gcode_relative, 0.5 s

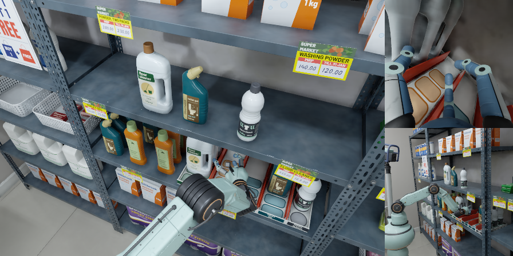R 731 -121 114, 87 46 -18, 46 -89 -1, 65, tips 0 -79 146, 19 11 147, -18 10 146. Base. Camera -69 -287 1071, 66 30 -69, 41 -91 0

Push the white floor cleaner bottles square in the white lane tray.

G91 G1 X0.1 Y4.5 Z-0.1 A0.0 B0.0 C0.0 S65.2
M100 (thumb) 0.0 -2.3 -0.8
